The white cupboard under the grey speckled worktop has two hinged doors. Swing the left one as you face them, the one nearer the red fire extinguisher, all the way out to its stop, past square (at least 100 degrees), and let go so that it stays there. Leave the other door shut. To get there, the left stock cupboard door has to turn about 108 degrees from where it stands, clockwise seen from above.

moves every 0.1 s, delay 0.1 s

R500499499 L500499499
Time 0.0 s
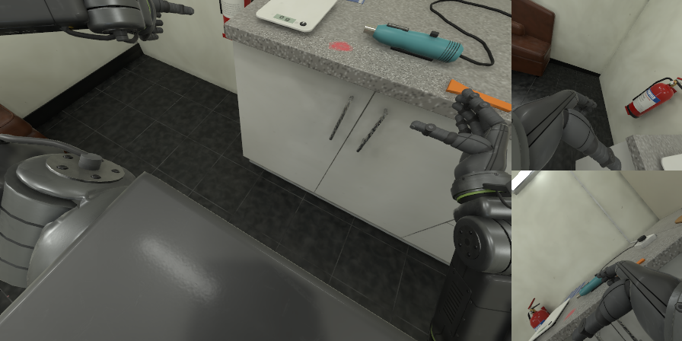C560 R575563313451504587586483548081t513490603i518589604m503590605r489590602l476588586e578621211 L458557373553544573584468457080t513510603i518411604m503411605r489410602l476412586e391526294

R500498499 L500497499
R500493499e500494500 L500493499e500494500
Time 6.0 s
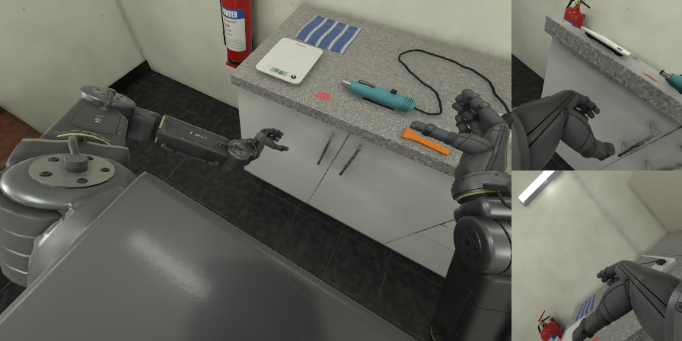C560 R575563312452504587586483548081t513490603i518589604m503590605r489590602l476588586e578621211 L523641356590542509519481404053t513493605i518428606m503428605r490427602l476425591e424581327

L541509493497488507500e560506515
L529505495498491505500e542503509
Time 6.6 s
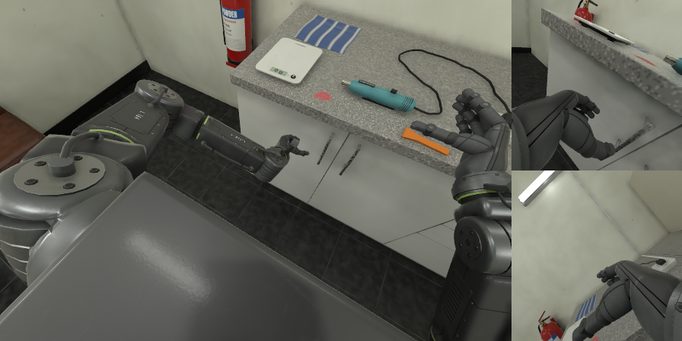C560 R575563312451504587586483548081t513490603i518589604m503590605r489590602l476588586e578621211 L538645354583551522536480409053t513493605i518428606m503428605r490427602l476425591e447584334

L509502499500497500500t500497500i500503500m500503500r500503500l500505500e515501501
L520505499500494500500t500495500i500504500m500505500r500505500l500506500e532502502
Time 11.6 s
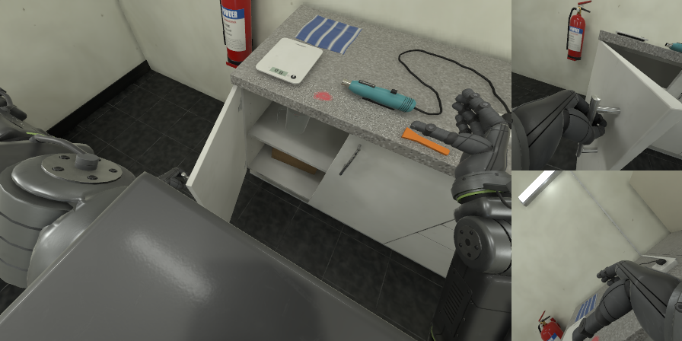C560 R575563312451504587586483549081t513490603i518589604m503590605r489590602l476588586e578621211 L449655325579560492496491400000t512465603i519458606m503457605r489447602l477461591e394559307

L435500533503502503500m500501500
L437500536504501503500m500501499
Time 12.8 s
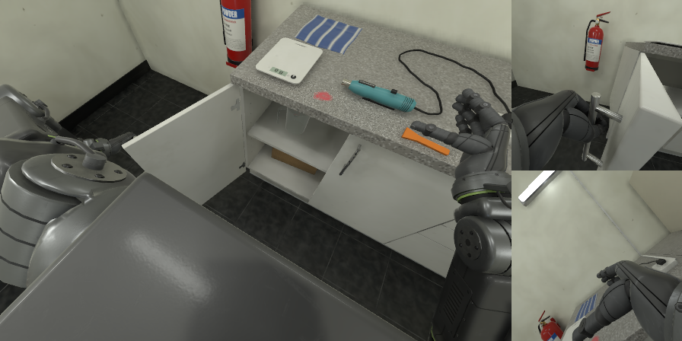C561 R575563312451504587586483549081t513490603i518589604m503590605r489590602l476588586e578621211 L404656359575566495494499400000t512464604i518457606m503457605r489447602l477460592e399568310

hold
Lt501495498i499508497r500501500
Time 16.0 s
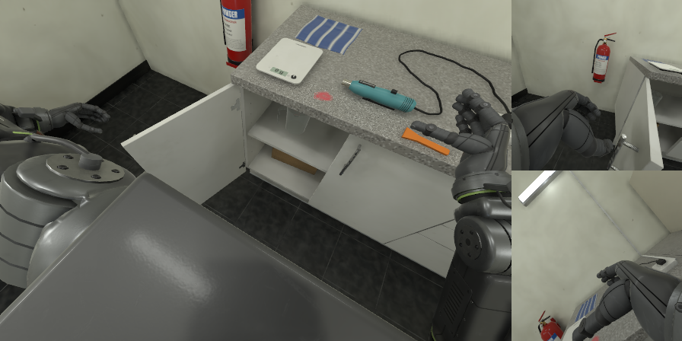C560 R575563313451504587586483548081t513490603i518589604m503590605r489590602l476588586e579621211 L382625361575566497495500400042t513488604i518433605m504434605r489432602l477432592e392554304

hold
hold
L501498498
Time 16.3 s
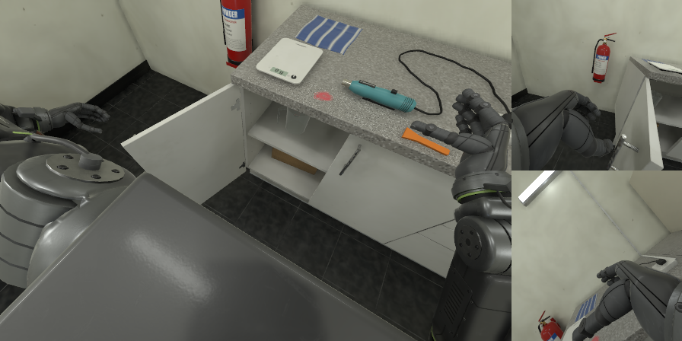C560 R575563313451504587586483548081t513490603i518589604m503590605r489590602l476588586e579621211 L382625361575566497495500400042t513488604i518433605m504434605r489432602l477432592e392554304

hold
hold
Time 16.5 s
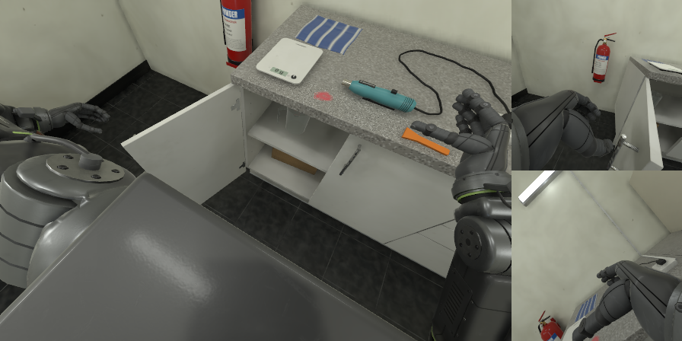C560 R575563313451504587586483548081t513490603i518589604m503590605r489590602l476588586e579621211 L382625361575566497495500400042t513488604i518433605m504434605r489432602l477432592e392554304

L501498498
hold
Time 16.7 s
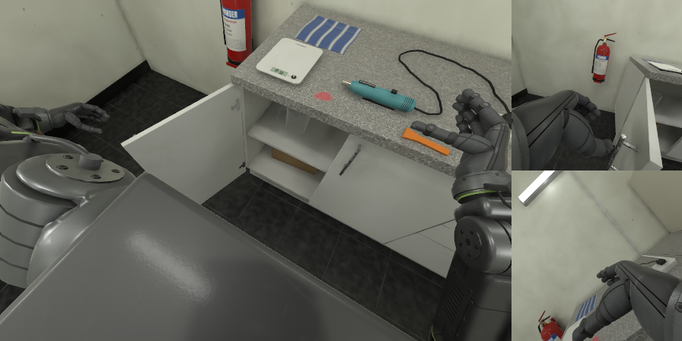C560 R575563313451504587586483548081t513490603i518589604m503590605r489590602l476588586e579621211 L382625361575566497495500400042t513488604i518433605m504434605r489432602l477432592e392553304

hold
hold
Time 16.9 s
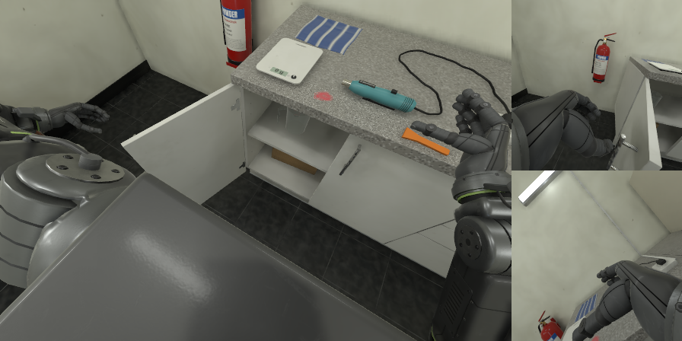C560 R575563313451504587586483548081t513490603i518589604m503590605r489590602l476588586e579621211 L382625361575566497495500400042t513488604i518433605m504434605r489432602l477432592e392553303

hold
hold
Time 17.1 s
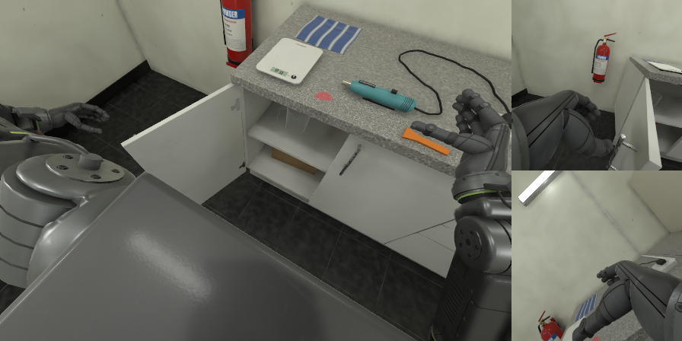C560 R575563313451504587586483548081t513490603i518589604m503590605r489590602l476588586e579621211 L382625361575566497495500400042t513488604i518433605m504434605r489432602l477432592e392553303

hold
hold
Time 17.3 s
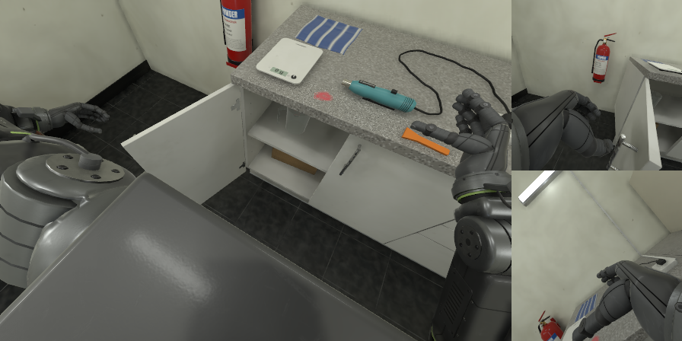C560 R575563313451504587586483548081t513490603i518589604m503590605r489590602l476588586e579621211 L382625361575566497495500400042t513488604i518433605m504434605r489432602l477432592e392553303

hold
hold
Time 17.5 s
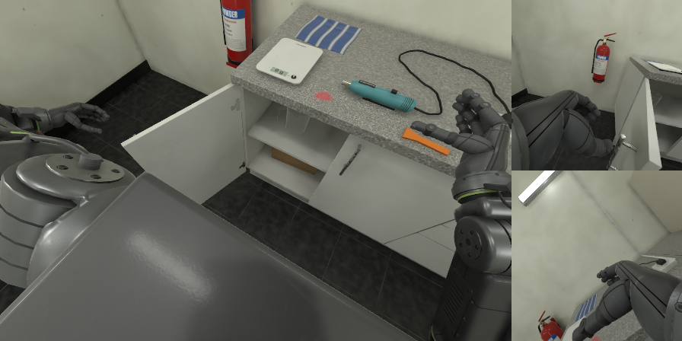C560 R575563313451504587586483548081t513490603i518589604m503590605r489590602l476588586e579621211 L382625361575566497495500400042t513488604i518433605m504434605r489432602l477432592e392553303

hold
hold
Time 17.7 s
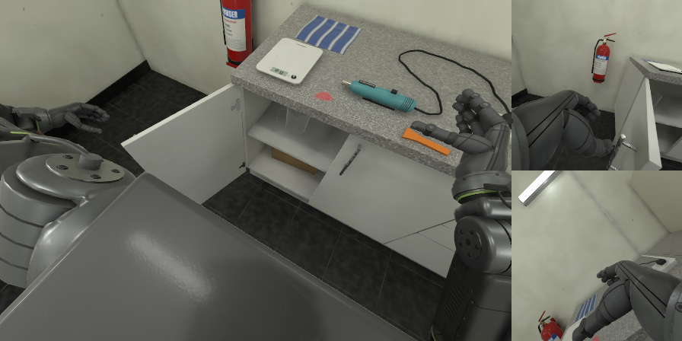C560 R575563313451504587586483548081t513490603i518589604m503590605r489590602l476588586e579621211 L382625361575566497495500400042t513488604i518433605m504434605r489432602l477432592e392553303

done
